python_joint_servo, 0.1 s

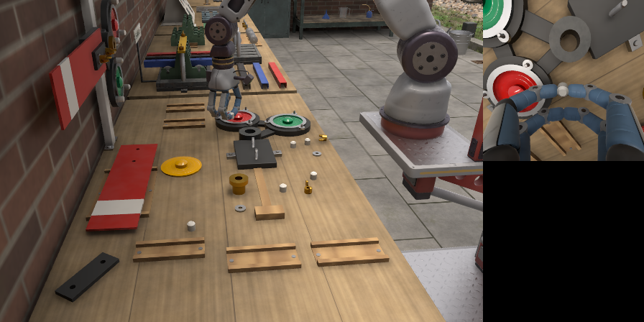R joints 17 34 111 1 36 -77, 777 -149 55, -1 1 -100, 51 86 0, 11, tips 19 -14 131, 18 13 131, -18 6 128, -18 -6 128. Torso joints 404. Base. Camera 833 1012 522, -8 -88 -47, -100 9 -1
arm.servo_j([0.298, 0.597, 1.936, 0.012, 0.626, -1.346])
arm.gripper.move(0.011)
arm.move_thumb(0.019, -0.014, 0.131)
arm.move_index(0.018, 0.013, 0.131)
arm.move_middle(-0.018, 0.006, 0.128)
arm.move_ring(-0.018, -0.006, 0.128)
torso.move(0.404)
base.move(0.000, 0.000, 0.000)

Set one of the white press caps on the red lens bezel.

arm.servo_j([0.367, 0.663, 1.808, 0.003, 0.685, -1.408])
arm.gripper.move(0.000)
arm.move_thumb(0.019, -0.009, 0.128)
arm.move_index(0.018, 0.006, 0.126)
arm.move_middle(-0.018, 0.005, 0.127)
arm.move_ring(-0.018, -0.005, 0.127)
